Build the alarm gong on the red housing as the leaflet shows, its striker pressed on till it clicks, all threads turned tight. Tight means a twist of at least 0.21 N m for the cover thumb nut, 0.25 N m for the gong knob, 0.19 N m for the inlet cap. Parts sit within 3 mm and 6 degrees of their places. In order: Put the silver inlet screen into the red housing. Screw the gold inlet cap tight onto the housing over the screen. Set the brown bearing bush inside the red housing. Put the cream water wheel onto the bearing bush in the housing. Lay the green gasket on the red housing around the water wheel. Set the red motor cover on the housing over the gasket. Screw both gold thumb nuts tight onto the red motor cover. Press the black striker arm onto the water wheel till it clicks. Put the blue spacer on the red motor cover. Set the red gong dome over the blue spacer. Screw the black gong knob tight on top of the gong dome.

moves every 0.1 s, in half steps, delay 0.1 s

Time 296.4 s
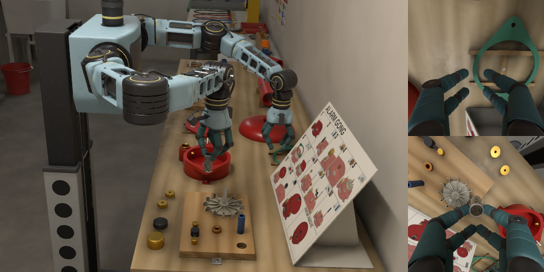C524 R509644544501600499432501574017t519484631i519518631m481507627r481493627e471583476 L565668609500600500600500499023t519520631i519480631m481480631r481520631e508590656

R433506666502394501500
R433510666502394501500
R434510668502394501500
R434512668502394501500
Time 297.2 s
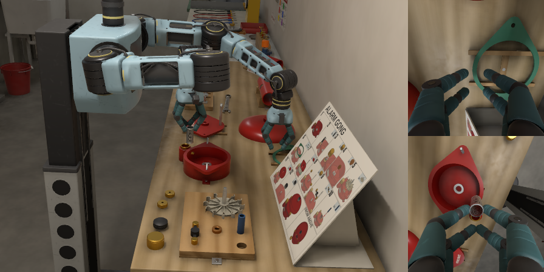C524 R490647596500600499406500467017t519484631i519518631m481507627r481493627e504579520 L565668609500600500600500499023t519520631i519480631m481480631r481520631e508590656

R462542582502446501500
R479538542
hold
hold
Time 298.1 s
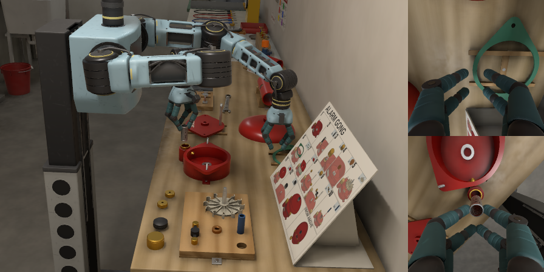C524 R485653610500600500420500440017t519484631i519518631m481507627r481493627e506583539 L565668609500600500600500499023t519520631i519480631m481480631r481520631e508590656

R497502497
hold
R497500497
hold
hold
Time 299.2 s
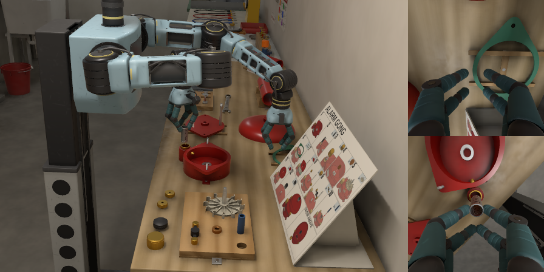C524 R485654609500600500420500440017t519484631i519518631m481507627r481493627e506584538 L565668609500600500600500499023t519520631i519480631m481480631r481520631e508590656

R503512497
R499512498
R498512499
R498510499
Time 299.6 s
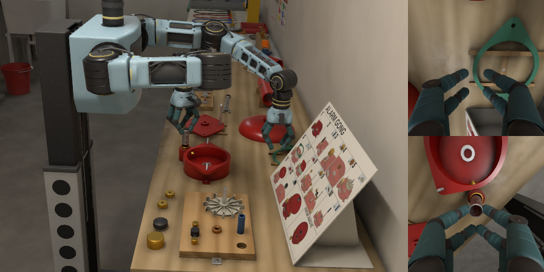C524 R486656609500600500420500440017t519483631i519517631m481507627r481493627e506585537 L565668609500600500600500499023t519520631i519480631m481480631r481520631e508590656

R498508501
R498508501
R498510501
R498512499
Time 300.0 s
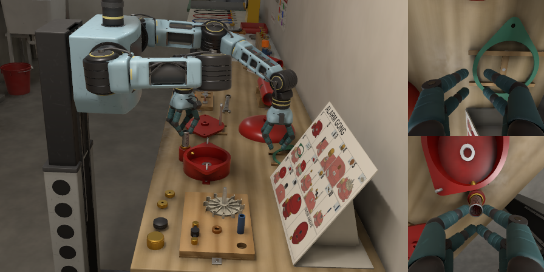C524 R486658609500600500420500440017t519483631i519517631m481507627r481493627e506586538 L565668609500600500600500499023t519520631i519480631m481480631r481520631e508590656

R498514499
R498514499
R498514499
R498514499
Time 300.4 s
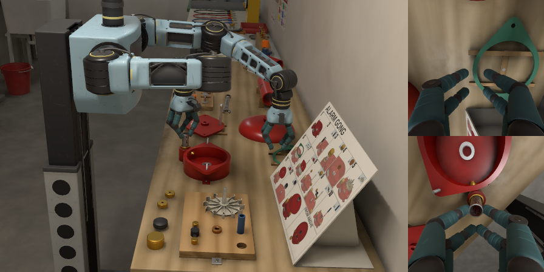C524 R486660609500600500420500440017t519483631i519517631m481507627r481493627e506587538 L565668609500600500600500499023t519520631i519480631m481480631r481520631e508590656

R498514499
R498516501
R498516501
R498516501
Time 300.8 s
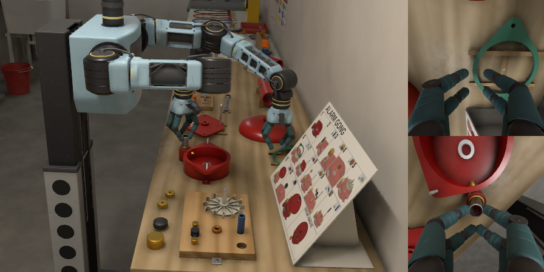C524 R486662609500600500420500440017t519483631i519517631m481507627r481493627e506588538 L565668609500600500600500499023t519520631i519480631m481480631r481520631e508590656

R498514499502500499500
R498514499
R498514499
R498514499
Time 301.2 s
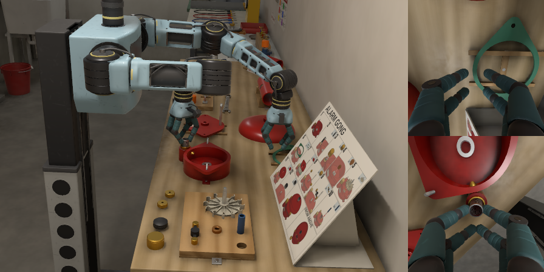C524 R486665609500600500420500440017t519483631i519517631m481507627r481493627e506589538 L565668609500600500600500499023t519520631i519480631m481480631r481520631e508590656

R498514499
hold
R498506501
R498500499i500488496
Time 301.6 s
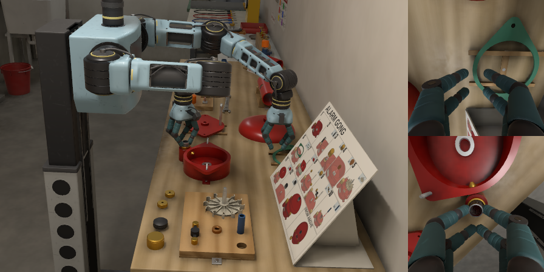C524 R486667609500600500420500440017t519483631i519517630m481507627r481493627e506590539 L565668609500600500600500499023t519520631i519480631m481480631r481520631e508590656

hold
hold
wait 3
Rt500507497i500491497m500498499r500502499
R498500501t500502499i500497499m500499500r500501500
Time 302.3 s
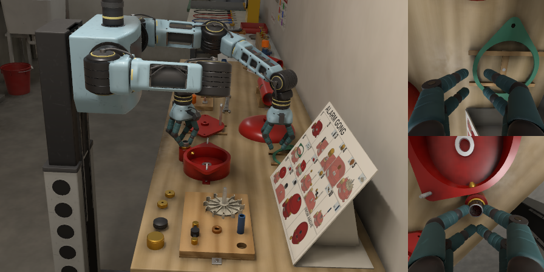C524 R486667609500600500420500440017t519483631i519517630m481507627r481493627e506590539 L565668609500600500600500499023t519520631i519480631m481480631r481520631e508590656

Rt500499500i500501500m500501500r500499500
Rt500497500i500503500m500503500r500497500
Rt500495500i500505500m500505500r500495500
Rt500483500i500518500m500521502r500479502
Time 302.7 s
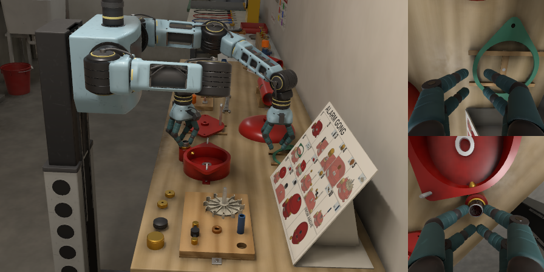C524 R486667609500600500420500440021t519481631i519518630m481508628r481492628e506591539 L565668609500600500600500499023t519520631i519480631m481480631r481520631e508590656

Rt500485500i500519500m500523503r500477503
Rt500490500i500511500m500519502r500481502
Rm500511501r500489501
Rm500506501r500494501
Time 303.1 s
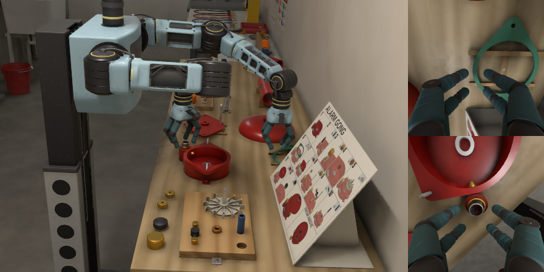C524 R486667609500600500420500440052t519466631i519535631m481528630r481472630e506591539 L565668609500600500600500499023t519520631i519480631m481480631r481520631e508590656

R499496498
R499484498
R501470496
R510460478500504500500
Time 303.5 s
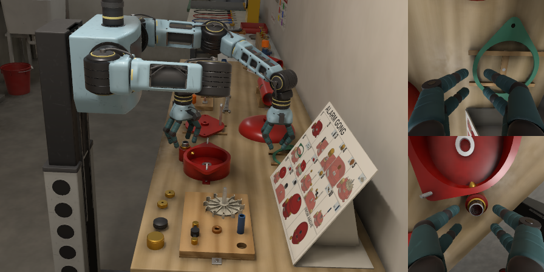C524 R486666609500600501420500440053t519466631i519535631m481534631r481466631e506590538 L565668609500600500600500499023t519520631i519480631m481480631r481520631e508590656

R523460453500508500500
R542468416500516500500
R558478386498522501500
R568486367498524501500
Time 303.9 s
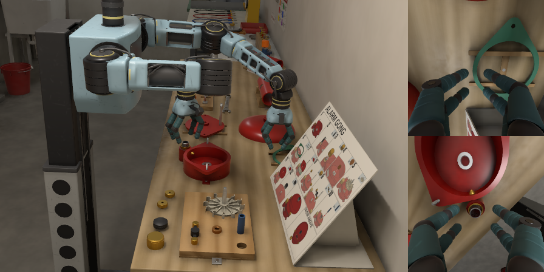C524 R489661603500600501418500443053t519466631i519535631m481534631r481466631e506587531 L565668609500600500600500499023t519520631i519480631m481480631r481520631e508590656

R572490357498526501500e454482355
R564492351498528499500e440484355
R554492348499528498500e423484354
R536494343498530499500
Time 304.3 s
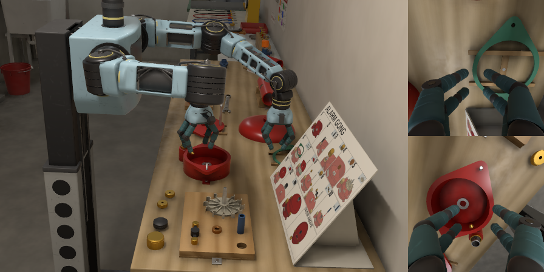C524 R500659581500600501411500455053t519466631i519535631m481534631r481466631e500584507 L565668609500600500600500499023t519520631i519480631m481480631r481520631e508591657

R520496339498530501500
R503500338498532501500
R493500337498532501500
R479502339498532501500
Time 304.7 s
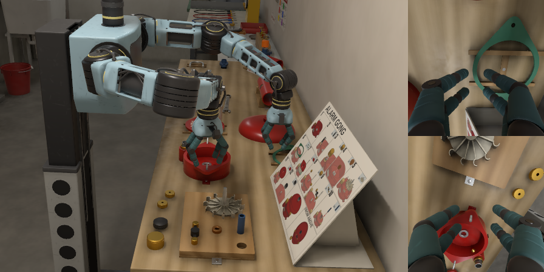C524 R505658556500600501404500471053t519466631i519535631m481534631r481466631e483584485 L565668609500600500600500499023t519520631i519480631m481480631r481520631e508590656

R467504341498532501500
R447510347496530501500
R433518353496530501500
R417526362496528501500e303540484
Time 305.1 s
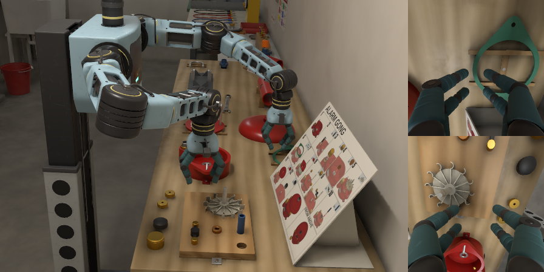C524 R501658530500600502401501488053t519466631i519535631m481534631r481466631e455588470 L565668609500600500600500499023t519520631i519480631m481480631r481520631e508590656

R408530369496528501500
R402532375498526501500
R404532383498524501500
R417528400496520501500e364508549
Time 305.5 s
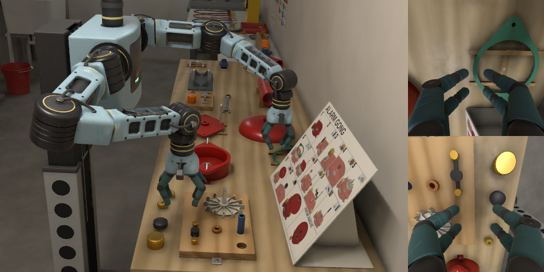C524 R488663509501600501400500503053t519466631i519535631m481534631r481466631e423594469 L565668609500600500600500499023t519520631i519480631m481480631r481520631e508590656

R435520422496516501500e403504544
R458512450
hold
hold
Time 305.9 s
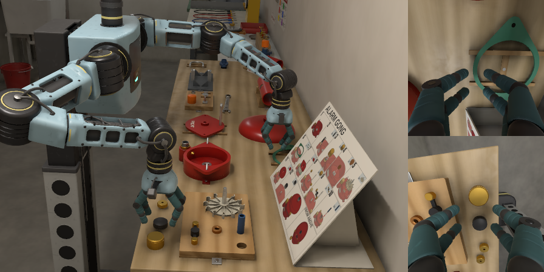C524 R476667495501600501401501513053t519466631i519535631m481534631r481466631e403595477 L565668609500600500600500499023t519520631i519480631m481480631r481520631e508590656

R496500499498502501500
hold
hold
hold
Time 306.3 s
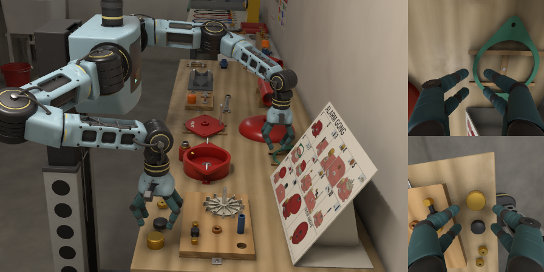C524 R476667493500600500401500514053t519466631i519535631m481534631r481466631e402595477 L565668609500600500600500499023t519520631i519480631m481480631r481520631e508590656

R498514501
R499530498
R499544498
R499548498500500500500
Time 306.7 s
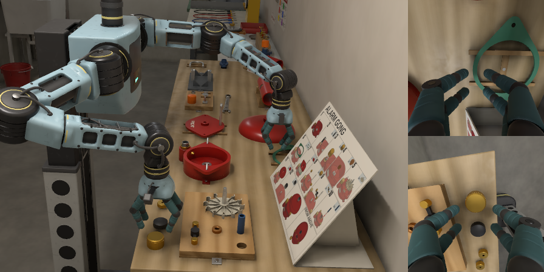C524 R476670493500600500401500514053t519466631i519535631m481534631r481466631e403595477 L565668609500600500600500499023t519520631i519480631m481480631r481520631e508590656

R498544501e527488486
R498534501e523486487
R499520502
hold
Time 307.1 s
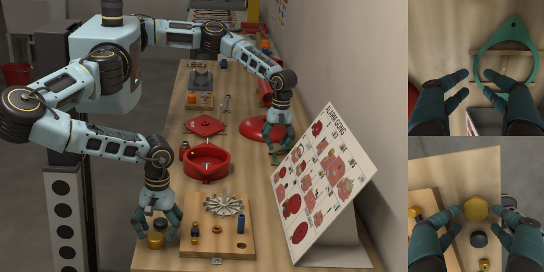C524 R476677493500600500401500514053t519466631i519535631m481534631r481466631e407593475 L565668609500600500600500499023t519520631i519480631m481480631r481520631e508590656

hold
R496500501
hold
hold
Rt500512501i500488501m500488500r500512500
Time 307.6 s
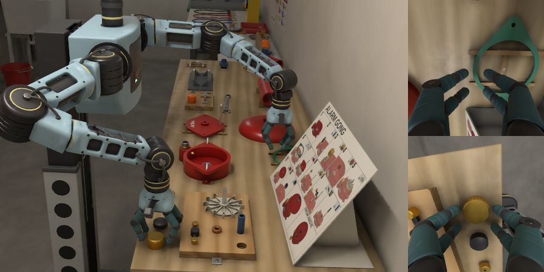C524 R476678493500600500401500514053t519466631i519535631m481534631r481466631e407592474 L565668609500600500600500499023t519520631i519480631m481480631r481520631e508590656

hold
Rt500512500i500488500m500488500r500512500
Rt500502499i500497499m500494499r500506499
Rt500507497i500490497m500493497r500507497
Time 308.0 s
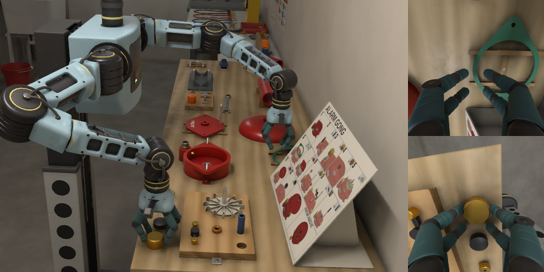C524 R476678493500600500401500514037t519474632i519528632m481524631r481476631e407592474 L565668609500600500600500499023t519520631i519480631m481480631r481520631e508590656

Rt500513496i500480494m500486495r500514495
Rt500517495i500475492m500482493r500518493
Rt500516495
R499490502t500517495i500473491m500491496r500509496
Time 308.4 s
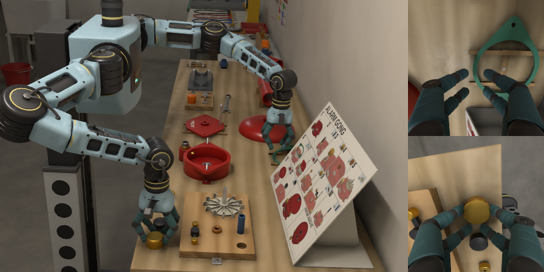C524 R475678493500600500401500514035t519475631i519527631m481511627r481489627e407592474 L565668609500600500600500499023t519520631i519480631m481480631r481520631e508590656

R499478502
R505460511500496500500m500496499r500504499
R517444528500488500500
R538432555500476500500
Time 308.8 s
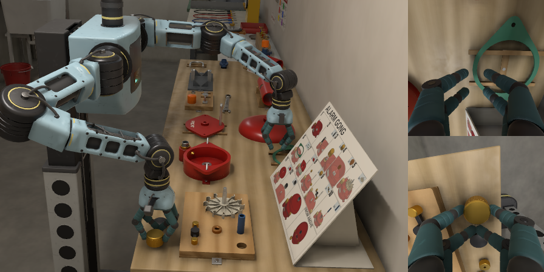C524 R476675493500600500401500514035t519476631i519527631m481506625r481494625e407592475 L565668609500600500600500499023t519520631i519480631m481480631r481520631e508590656

R559424585500464500500
R575422605500454500500
R583422617500448500500
R584424625500444500500
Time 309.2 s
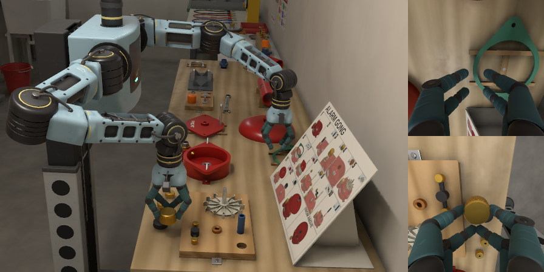C524 R484664504500600500400500497035t519476631i519527631m481506626r481494626e417592470 L565668609500600500600500499023t519520631i519480631m481480631r481520631e508590656

R579430631500442500500
R568442640500438500500e693468517 Le500502500
R555460653502434499500e691464538
R537476662502430499500e689460564
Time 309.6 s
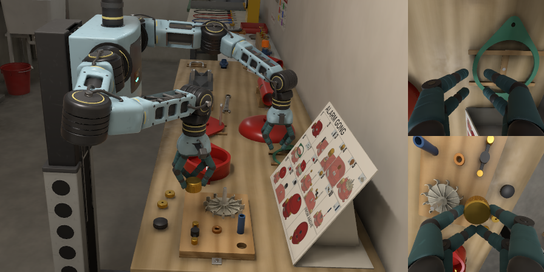C524 R497653523500600499406499466035t519476631i519527631m481506626r481494626e446589468 L565668609500600500600500499023t519520631i519480631m481480631r481520631e508590656

R523488666502428499500e679466586
R507496669502428499500e665474603
R493500671502428499500e651482619
R476502670502428499500e633488629
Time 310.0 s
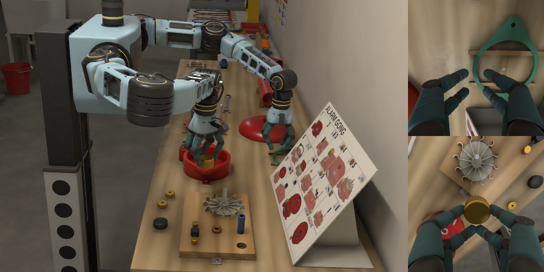C524 R503650549500600499426499433035t519476631i519527631m481506626r481494626e476583479 L565668609500600500600500499023t519520631i519480631m481480631r481520631e508591656

R456504666502430499500e614494637
R438508661504432499500e595498649
R423510655504436501500
R415512649502438501500
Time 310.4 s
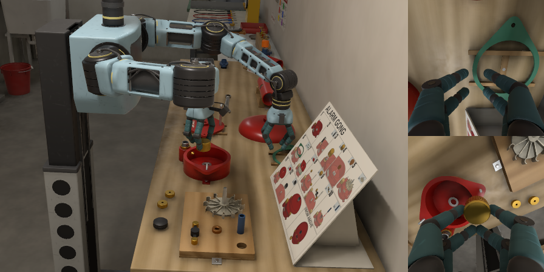C524 R498650575500600499457499410035t519476631i519527631m481506626r481494626e496582501 L565668609500600500600500499023t519520631i519480631m481480631r481520631e508591656

R414512643502440501500
R424520621502448501500
R443536588504464499500
R465540550504478499500
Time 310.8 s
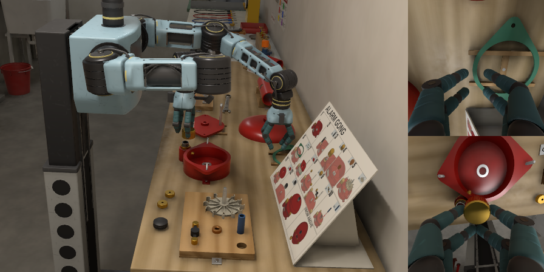C524 R486653598500600499490499401035t519476631i519527631m481506626r481494626e505583527 L565668609500600500600500499023t519520631i519480631m481480631r481520631e508591656

R484530522
hold
R498504501
hold
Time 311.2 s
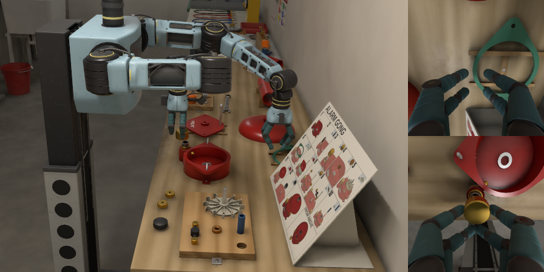C524 R482658605500600500499500400035t519476631i519527631m481506626r481494626e506587535 L565668609500600500600500499023t519520631i519480631m481480631r481520631e508591656

hold
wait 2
R500500500
R502504499
R504508501
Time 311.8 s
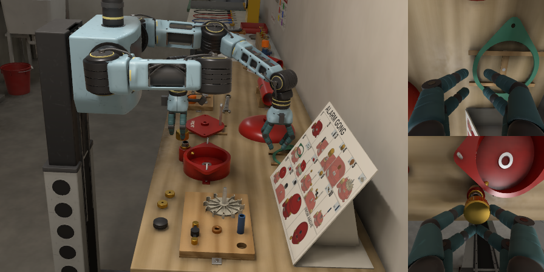C524 R482658605500600500499500400035t519476631i519527631m481506626r481494626e506587535 L565668609500600500600500499023t519520631i519480631m481480631r481520631e508591657

R504510501
R504510501
R504510501
R504510501
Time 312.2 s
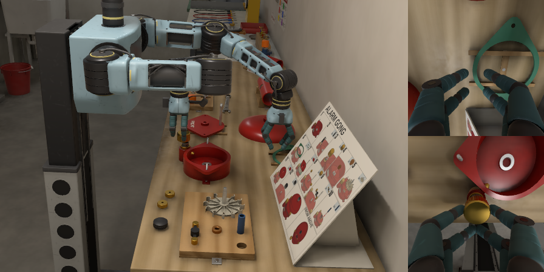C524 R483660605500600500499500400035t519476631i519527631m481506626r481494626e506587535 L565668609500600500600500499023t519520631i519480631m481480631r481520631e508591657

R506510500
R504512501
R502512499
R500514500
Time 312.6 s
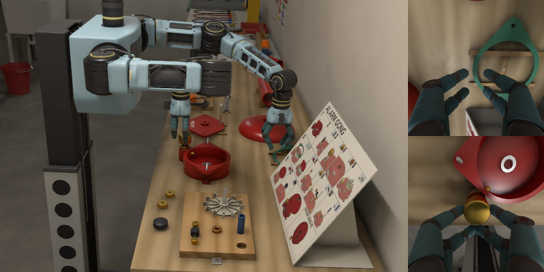C524 R484662605500600500499500400035t519476631i519527631m481506626r481494626e506588535 L565668609500600500600500499023t519520631i519480631m481480631r481520631e508591657

R500514500
R498512501
R498510499
R498508499
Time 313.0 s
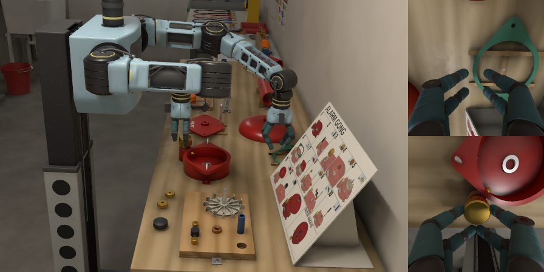C524 R484664605500600500499500400035t519476631i519527631m481506626r481494626e506590535 L565668609500600500600500499023t519520631i519480631m481480631r481520631e508591657

R498508499
R498506499
R498506501
R498504501
